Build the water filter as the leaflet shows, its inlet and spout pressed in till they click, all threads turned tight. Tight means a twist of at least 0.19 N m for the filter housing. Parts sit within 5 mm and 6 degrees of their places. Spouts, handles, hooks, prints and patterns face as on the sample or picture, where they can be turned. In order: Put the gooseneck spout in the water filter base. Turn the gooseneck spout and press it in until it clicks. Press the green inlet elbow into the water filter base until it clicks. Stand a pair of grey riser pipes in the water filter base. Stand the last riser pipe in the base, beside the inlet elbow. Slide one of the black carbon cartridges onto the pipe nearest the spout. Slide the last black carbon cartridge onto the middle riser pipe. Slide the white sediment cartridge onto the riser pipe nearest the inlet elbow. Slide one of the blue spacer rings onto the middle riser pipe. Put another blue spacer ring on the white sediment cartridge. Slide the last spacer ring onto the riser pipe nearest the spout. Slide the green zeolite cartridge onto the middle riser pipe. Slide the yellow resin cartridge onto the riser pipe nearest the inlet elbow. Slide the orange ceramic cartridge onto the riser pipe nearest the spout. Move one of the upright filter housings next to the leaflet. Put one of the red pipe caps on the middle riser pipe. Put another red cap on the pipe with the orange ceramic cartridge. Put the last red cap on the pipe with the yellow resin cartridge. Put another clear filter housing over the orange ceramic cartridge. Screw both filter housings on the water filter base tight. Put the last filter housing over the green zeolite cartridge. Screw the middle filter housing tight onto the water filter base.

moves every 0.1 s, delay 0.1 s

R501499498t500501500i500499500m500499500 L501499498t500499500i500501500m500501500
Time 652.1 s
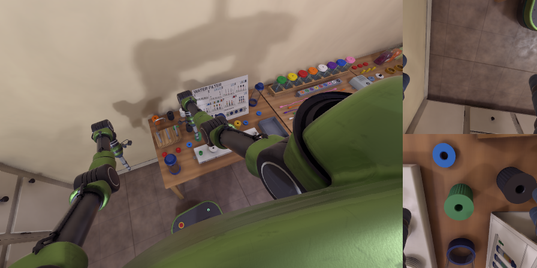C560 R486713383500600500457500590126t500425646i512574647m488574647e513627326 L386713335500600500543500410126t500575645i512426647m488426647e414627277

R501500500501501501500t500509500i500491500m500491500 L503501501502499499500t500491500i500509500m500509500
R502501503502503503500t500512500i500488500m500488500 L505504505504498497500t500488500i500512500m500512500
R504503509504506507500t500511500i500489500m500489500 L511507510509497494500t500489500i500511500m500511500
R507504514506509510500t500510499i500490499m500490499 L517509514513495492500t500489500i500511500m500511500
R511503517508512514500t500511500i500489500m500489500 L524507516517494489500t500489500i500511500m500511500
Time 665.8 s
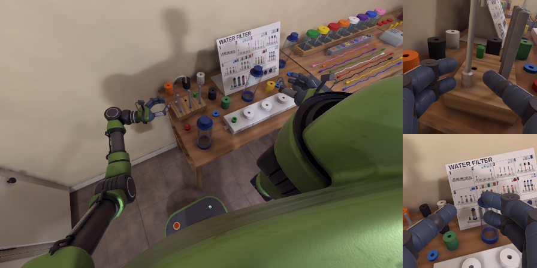C559 R575590356473515595596504527028t500477646i512522647m488522647e563651280 L453647381571511569570501428027t500523645i512478647m488478647e426635273

hold
L506502506
L513504514501501500500
L520507522
L524508525
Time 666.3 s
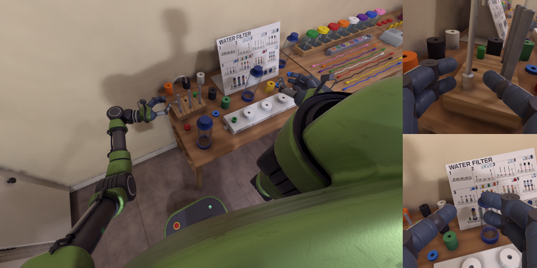C559 R575590356473515595596504527028t500477646i512522647m488522647e563651280 L456648385572511569569501428027t500523645i512478647m488478647e426633276

L524508523
L520506519
L513503511
hold
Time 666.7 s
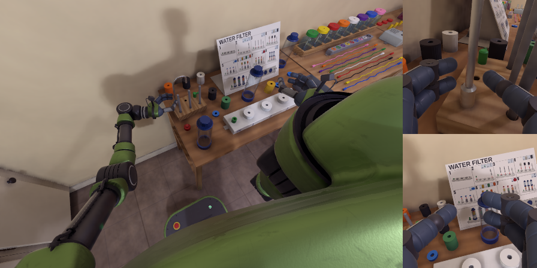C559 R575590356473515595596504527028t500477646i512522647m488522647e563651280 L463650392572510569569501428027t500523645i512478647m488478647e428627283

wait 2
L500499499
hold
Lt500496500i500505500m500505500
L500500499
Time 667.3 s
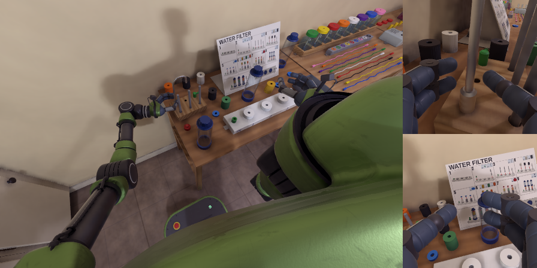C559 R575590356473515595596504527028t500477646i512522647m488522647e563651280 L464650392572511569569501428026t500522645i512479647m488479647e429627283

Lt500496500i500505500m500505500
L500500499t500496500i500505500m500505500
Lt500496500i500505500m500505500
Lt500496500i500505500m500505500
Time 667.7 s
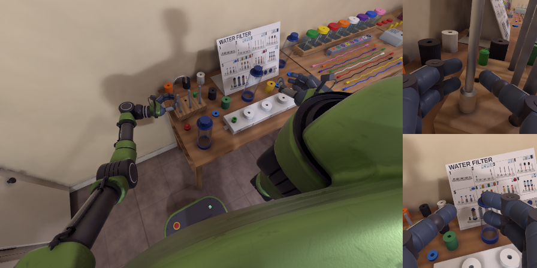C559 R575590356473515595596504527028t500477646i512522647m488522647e563651280 L464651392572511569569501428015t500517645i512485647m488485647e429627284

Lt500496500i500506500m500506500
Lt500496500i500506500m500506500
Lt500496500i500506500m500506500
Lt500499500i500501499m500502499
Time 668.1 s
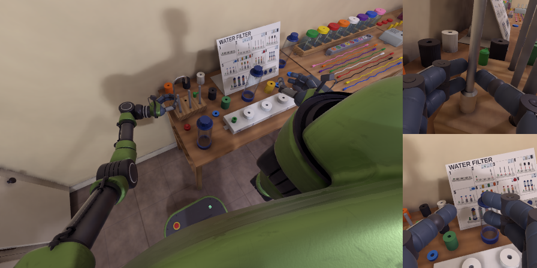C559 R575590356473515595596504527028t500477646i512522647m488522647e563651280 L464651392572511569569501428007t500514646i512490647m488490648e429627284

Lt500495498i500504498m500505498
Lt500490495i500507496m500508496
Lt500487494i500510495m500511495
L499498498501500499500i500510496
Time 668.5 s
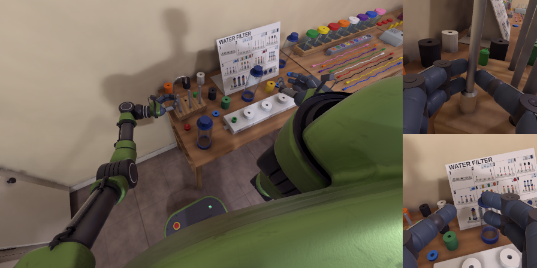C559 R575590356473515595596504527028t500477646i512522647m488522647e563651280 L464651392572511569569501428005t500512645i512490646m488490647e429627284

L498495498501500497500i500510496
L498488498502500497500
L498480498501500497500
L499477498
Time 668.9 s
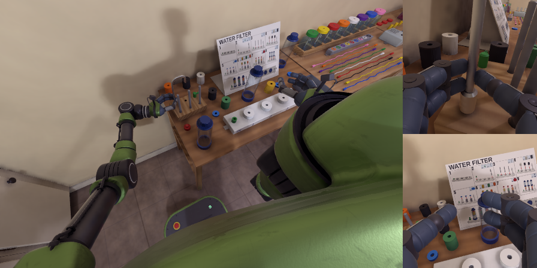C559 R575590356473515595596504527028t500477646i512522647m488522647e563651280 L464648392572508569569501428005t500512645i512491646m488490647e428627283

L499479498
L500485498
L500491498
hold
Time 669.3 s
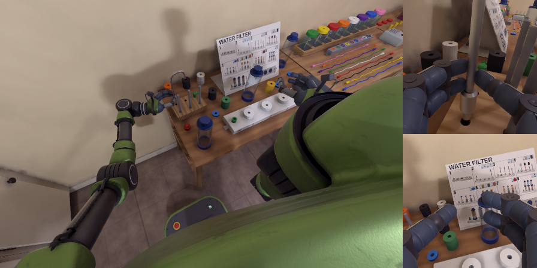C559 R575590356473515595596504527028t500477646i512522647m488522647e563651280 L463643392572507569569500428005t500512645i512491646m488490647e428628282

hold
hold
L494492494
L488483489499500501500
L484470479498501503500
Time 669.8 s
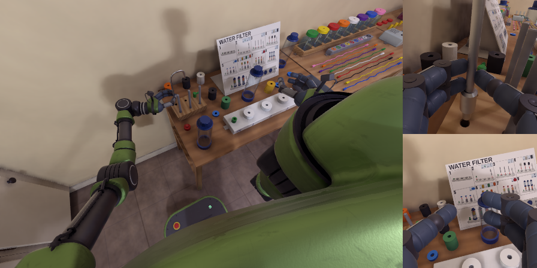C559 R575590356473515595596504527028t500477646i512522647m488522647e563651280 L463642391572508569569500428005t500512645i512491646m488490647e428629281

L485459470497502505500
L495453460497502505500
L507451454497502505500
L522454452497502504500
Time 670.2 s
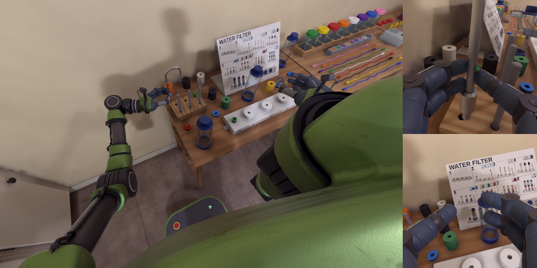C559 R575590356473515595596504527028t500477646i512522647m488522647e563651280 L459630383572513568568501427005t500512645i512491646m488490647e428635273

L533456454498502504500
L543460457
L549463460
L553466462502501499500
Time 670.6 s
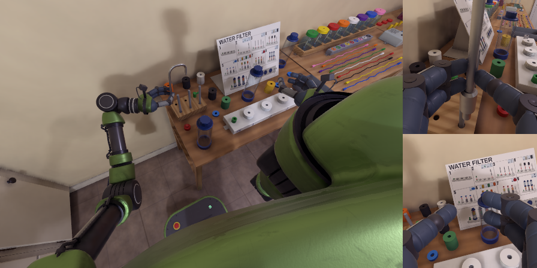C559 R575590356473515595596504527028t500477646i512522647m488522647e563651280 L469617369573518566567502426005t500512645i512491646m488490647e433641266

L555467464
L556468465503501497500
L557469465503501497500
L557471465503500496500
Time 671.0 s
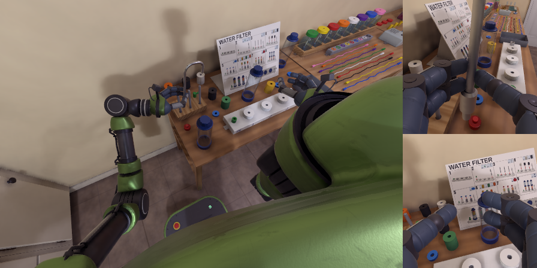C559 R575590357473515595596504527028t500477646i512522647m488522647e562651280 L486607358573516566567503426005t500512645i512491646m488490647e440644261

L557471465503500496500
L557472465503500496500
L557472464503500495500
L555473465503500495500
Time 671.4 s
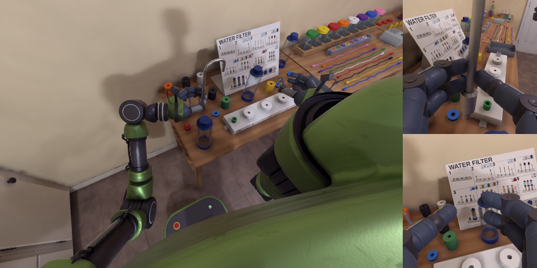C559 R575590357473515595596504527028t500477646i512522647m488522647e562651280 L504598347573512567567502426005t500512645i512491646m488490647e446646256

L551475467503500495500
L542479472503500496500
L532484478502500497500
L519490486
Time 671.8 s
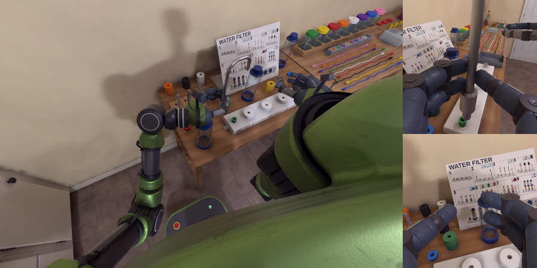C559 R575590357473515595596504527028t500477646i512522647m488522647e562651280 L520591337573506568568501426005t500512645i512491646m488490647e451647253

hold
hold
L501499498501501499500
L500499498
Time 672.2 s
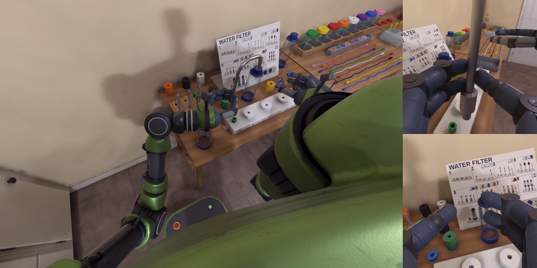C559 R575590357473515595596504527028t500477646i512522647m488522647e562651280 L523589335573505568568501426005t500512645i512491646m488490647e452647252

hold
L499499498500500500500
hold
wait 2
B499495500
